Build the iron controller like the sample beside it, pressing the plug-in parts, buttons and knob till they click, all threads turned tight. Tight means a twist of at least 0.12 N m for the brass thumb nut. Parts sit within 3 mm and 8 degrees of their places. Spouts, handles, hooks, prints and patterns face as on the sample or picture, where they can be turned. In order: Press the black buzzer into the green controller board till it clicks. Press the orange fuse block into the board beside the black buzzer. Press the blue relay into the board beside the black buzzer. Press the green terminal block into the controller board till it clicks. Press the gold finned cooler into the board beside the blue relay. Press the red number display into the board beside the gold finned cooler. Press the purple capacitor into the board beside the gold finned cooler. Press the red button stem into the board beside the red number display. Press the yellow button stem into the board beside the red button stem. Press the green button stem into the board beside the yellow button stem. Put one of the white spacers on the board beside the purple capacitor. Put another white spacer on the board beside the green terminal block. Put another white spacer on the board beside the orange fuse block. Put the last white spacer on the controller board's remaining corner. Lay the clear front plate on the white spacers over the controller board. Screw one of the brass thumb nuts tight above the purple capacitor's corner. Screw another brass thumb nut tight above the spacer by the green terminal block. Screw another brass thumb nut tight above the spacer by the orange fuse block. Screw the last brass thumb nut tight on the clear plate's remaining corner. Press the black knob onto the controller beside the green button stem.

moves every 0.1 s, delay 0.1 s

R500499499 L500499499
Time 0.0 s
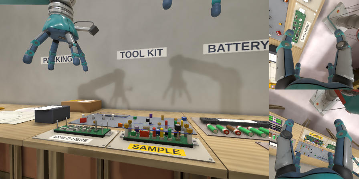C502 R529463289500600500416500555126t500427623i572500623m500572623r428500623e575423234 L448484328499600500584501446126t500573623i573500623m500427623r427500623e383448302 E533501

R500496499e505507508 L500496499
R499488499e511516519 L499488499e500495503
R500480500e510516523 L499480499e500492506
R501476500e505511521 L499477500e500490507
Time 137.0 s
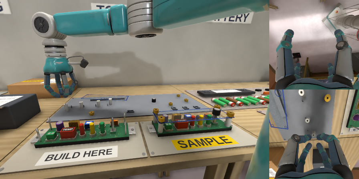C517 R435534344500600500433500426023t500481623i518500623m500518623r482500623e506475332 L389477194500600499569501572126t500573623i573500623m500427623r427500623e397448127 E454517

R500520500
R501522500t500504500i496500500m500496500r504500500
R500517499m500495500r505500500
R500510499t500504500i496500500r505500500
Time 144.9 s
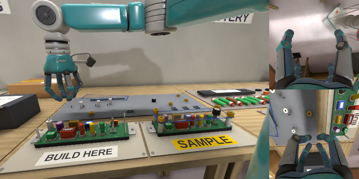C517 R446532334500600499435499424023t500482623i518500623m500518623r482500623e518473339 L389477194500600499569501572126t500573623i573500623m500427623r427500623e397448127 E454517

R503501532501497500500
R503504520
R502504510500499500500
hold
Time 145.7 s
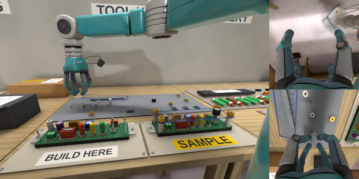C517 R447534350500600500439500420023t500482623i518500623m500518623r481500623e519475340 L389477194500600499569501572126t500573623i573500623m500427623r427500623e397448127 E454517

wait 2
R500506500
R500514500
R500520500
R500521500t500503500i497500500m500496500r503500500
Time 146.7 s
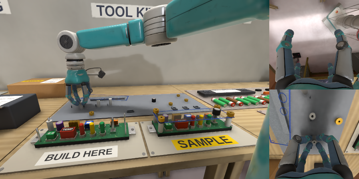C517 R447545350500600500439500420017t500485623i515500623m500515623r486500623e518480339 L389477194500600499569501572126t500573623i573500623m500427623r427500623e397448127 E454517

Rt500504500i496500500
R500499500t500504500i496500500m500495500r505500500
Rt500501500i495500500m500499500r503500500
Rt500503498i495500497m500494497r505500497
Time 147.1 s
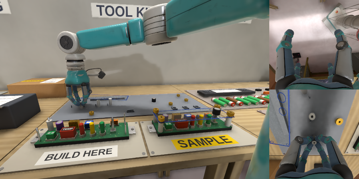C517 R447545350500600500439500420010t500489623i512500623m500512624r489500623e518479339 L389477194500600499569501572126t500573623i573500623m500427623r427500623e397448127 E454517

Rt500509495i486500492m500485491r514500492
Rt500515491i479500485m500478485r522500485
Rt500516490i478500485m500477484r523500484
hold
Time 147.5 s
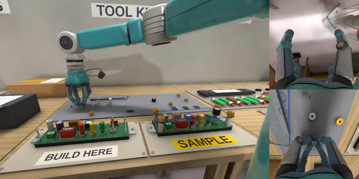C517 R447545350500600500439500420007t500490622i510500622m500510623r490500623e518480339 L389477194500600499569501572126t500573623i573500623m500427623r427500623e397448127 E454517

Rm500478485
hold
hold
R501490500
R501481498
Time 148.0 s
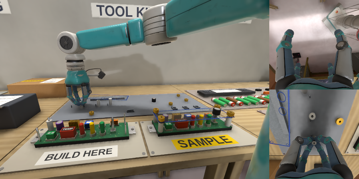C517 R447545350500600500439500420006t500490622i510500622m500509622r491500622e518480339 L389477194500600499569501572126t500573623i573500623m500427623r427500623e397448127 E454517

R501471493501499500500
R500464485501498500500
R499468470500497500500
R499477457500495500500
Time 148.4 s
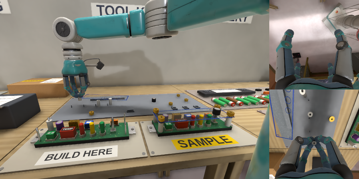C517 R447534347500600501441500420006t500490622i510500622m500509622r491500622e519474340 L389477194500600499569501572126t500573623i573500623m500427623r427500623e397448127 E454517

R499488450500494500500
R498495448500494500500e493494496
R498499447499494500500
R498499447499495500500
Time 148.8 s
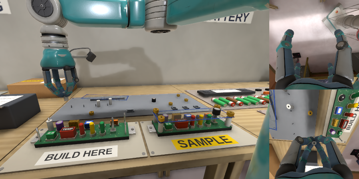C517 R446528326500600501447500415006t500490622i510500622m500509622r491500622e518470339 L389477194500600499569501572126t500573623i573500623m500427623r427500623e397448127 E454517

R498502450500496500500
R498504457500497500500
R499507471
R500509485
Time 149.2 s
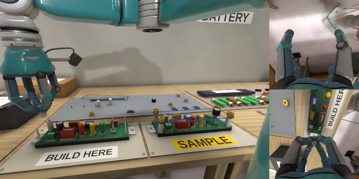C517 R445530305500600500453500412006t500490622i510500622m500509622r491500622e511471335 L389478194500600499569501572126t500573623i573500623m500427623r427500623e397448127 E454517

R501506494
R501501499500499500500
hold
hold
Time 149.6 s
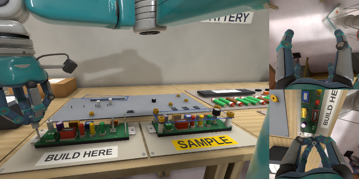C517 R445532301500600500454500411006t500490622i510500622m500509622r491500622e509473334 L389478194500600499569501572126t500573623i573500623m500427623r427500623e397448127 E454517

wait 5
R500499500
R499500500
R499501499
R500503499
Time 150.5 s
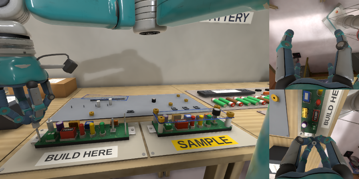C517 R444532301500600500454500411006t500490622i510500622m500509622r491500622e509473334 L389478194500600499569501572126t500573623i573500623m500427623r427500623e397448127 E454517

R501504500
R501504500
R501503499
R500504499
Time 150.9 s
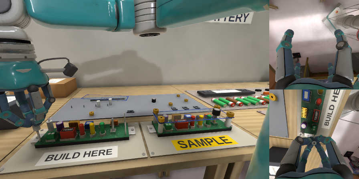C517 R444535302500600500454500411006t500490622i510500622m500509622r491500622e509474334 L389478194500600499569501572126t500573623i573500623m500427623r427500623e397448127 E454517

R500504499
R500504499
R501504499
R501504500
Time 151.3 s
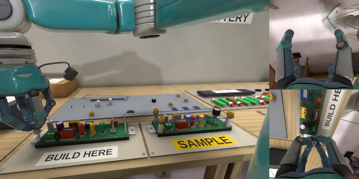C517 R444537301500600500454500411006t500490622i510500622m500509622r491500622e509475334 L389478194500600499569501572126t500573623i573500623m500427623r427500623e397448127 E454517

R500504500
R500503500
R501503500
R501504500
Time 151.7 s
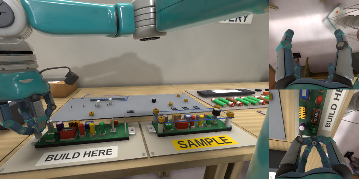C517 R444539301500600500454500411006t500490622i510500622m500509622r491500622e509477334 L389478194500600499569501572126t500573623i573500623m500427623r427500623e397448127 E454517

R500504500
R500504499
R500504499
R500504500
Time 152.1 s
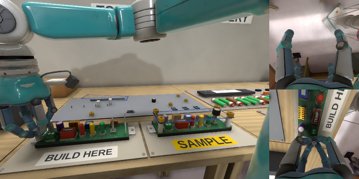C517 R444541301500600500454500411006t500490622i510500622m500509622r491500622e509478334 L389478194500600499569501572126t500573623i573500623m500427623r427500623e397448127 E454517

R500503500
hold
hold
Rt500511493i484499490m500483490r517499489
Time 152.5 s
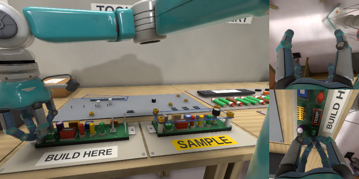C517 R444543301500600500454500411007t500489622i511500622m500510623r490500623e509479334 L389478194500600499569501572126t500573623i573500623m500427623r427500623e397448127 E454517

Rt500504498i494500497m500494497r506500497
Rt500499500i501500500m500501500r499500500
Rt500498500i502500500m500502500r498500500
Rt500497500i503500500m500503500r497500500
Rt500497500m500503500r497500500
Ri502500500
Rt500499500m500503500r497500500
R501497499t500499500i502500500
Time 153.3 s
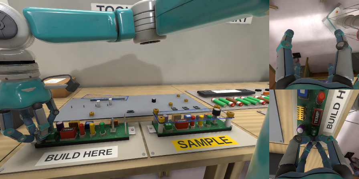C517 R444543301500600500454500411015t500486622i514500622m500514623r487500623e509479334 L389478194500600499569501572126t500573623i573500623m500427623r427500623e397448127 E454517

R502492499t500499500m500502500r498500500
R502485500
R503477504t500499501i501500501r499500501e502485502
R505472511t500497501i503500501m500503501r497500501
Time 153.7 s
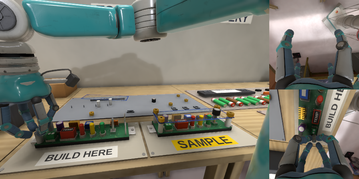C517 R445539302500600500454500411018t500485622i516500623m500516623r485500623e509477334 L389478194500600499569501572126t500573623i573500623m500427623r427500623e397448127 E454517

R510479525r497500500
R515490538
R517497545m500501500 L501499500
R517499545r499500500
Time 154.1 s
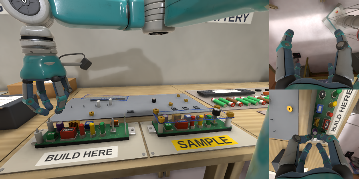C517 R449532314500600500454500411023t500482623i518500623m500518623r482500623e516472338 L389478194500600499570501572126t500573623i573500623m500427623r427500623e397448127 E454517

R516498544
R516498544
R517499544e519497507
R517499544
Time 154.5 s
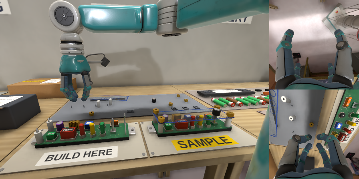C517 R456532334500600500454500411023t500482623i518500624m500518623r482500623e527473343 L389478194500600499569501572126t500573623i573500623m500427623r427500623e397448126 E454517

R515498540
R512500533
R508503522
R505504512
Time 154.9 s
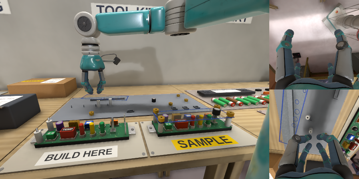C517 R462532351500600500454500411023t500482623i518500624m500518623r482500623e534472345 L389477194500600499569501572126t500573623i573500623m500427623r427500623e397448127 E454517

R503503505
hold
hold
hold
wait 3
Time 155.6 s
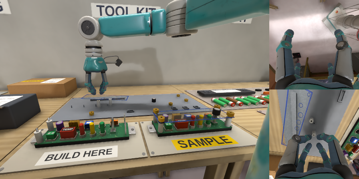C517 R463534353500600500454500411023t500482623i518500624m500518623r482500623e535473346 L389478194500600499569501572126t500573623i573500623m500427623r427500623e397448127 E454517

R500505500
R500513500
R500520500
R500521499t500505500i495500500m500496500r504500500
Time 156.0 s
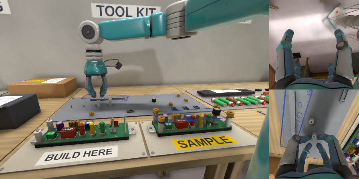C517 R463538353500600500454500411023t500482623i518500624m500518623r482500623e535475346 L389478194500600499570501572126t500573623i573500623m500427623r427500623e397448127 E454517

R500517499t500506500i494500500m500495500
R501510500m500495500r505500500
R501504500t500505499i494500499m500494499r505500500
Rr505500500
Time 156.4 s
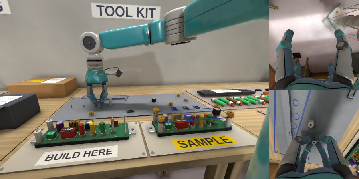C517 R463545353500600500454500411013t500487623i513500624m500514623r485500623e534479345 L389478194500600499569501572126t500573623i573500623m500427623r427500623e397448127 E454517

R500499499i497500499m500497499r502500499
Rt500508496i489500494m500489494r510500494
Rt500513492i481500488m500481488r518500488
Rt500516490i477500485m500477485r521500486
